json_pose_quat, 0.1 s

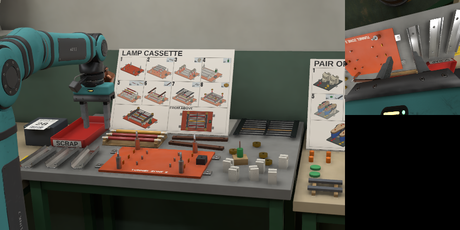R 571 191 120, 0 -1 -100, -34 94 -1, 54. Camera -598 -880 598, 79 54 -28, 55 -83 -4
{"arm": {"position": [0.571, 0.191, 0.120], "rotation": [0.001, 0.170, -0.985, 0.006], "gripper": 0.054}}

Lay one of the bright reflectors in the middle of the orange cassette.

{"arm": {"position": [0.567, 0.241, 0.072], "rotation": [0.000, 0.193, -0.981, 0.002]}}
